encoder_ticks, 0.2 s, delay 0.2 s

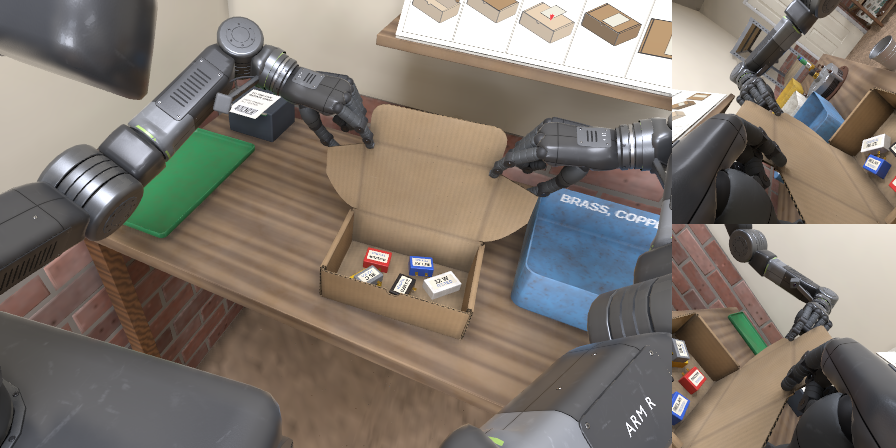R joints 87 40 -54 33 129 -101 -101, 601 -314 199, 21 50 -84, -18 87 47, 34, tips 15 13 124, 15 80 125, 6 43 75, -10 40 66, -22 39 60. L joints 78 1 -29 45 92 -84 -80, 618 -59 199, 15 -52 -84, 28 84 -47, 35, tips 15 -12 124, 15 -81 125, 6 -43 74, -10 -40 66, -21 -39 60. Torso joints 230. Base. Camera -12 -194 614, 72 17 -68, 27 -96 4
3038,2501,1432,2420,3515,899,898,34,15,13,124,15,80,125,6,43,75,-10,40,66,-22,39,60,2937,2061,1722,2558,3095,1096,1136,35,15,-12,124,15,-81,125,6,-43,74,-10,-40,66,-21,-39,60,230,0,0,2048

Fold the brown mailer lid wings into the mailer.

2960,2588,1440,2580,3590,1051,1096,34,15,13,124,15,81,125,6,43,75,-10,40,66,-21,39,60,2849,2095,1740,2704,3067,1193,1362,34,15,-13,124,15,-81,125,6,-43,74,-10,-40,66,-21,-39,60,231,0,0,2048
